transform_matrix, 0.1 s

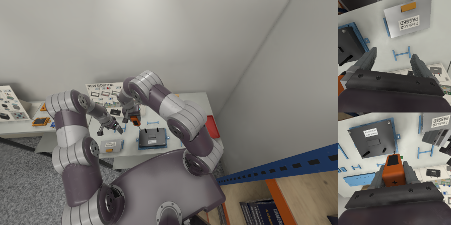R 468 6 228, 1 -1 -100, 34 94 0, 46. L 497 164 145, 1 -1 -100, 70 71 0, 94. Base. Camera 5 -28 926, 50 -23 -84, -41 -91 0
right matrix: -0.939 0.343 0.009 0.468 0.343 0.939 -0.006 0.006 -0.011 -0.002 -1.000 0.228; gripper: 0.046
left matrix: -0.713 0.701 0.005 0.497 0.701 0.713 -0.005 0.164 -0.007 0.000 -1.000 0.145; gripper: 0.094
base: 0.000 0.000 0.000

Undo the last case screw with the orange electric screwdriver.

right matrix: -0.940 0.342 0.010 0.468 0.342 0.940 -0.004 0.005 -0.011 0.000 -1.000 0.220; gripper: 0.036
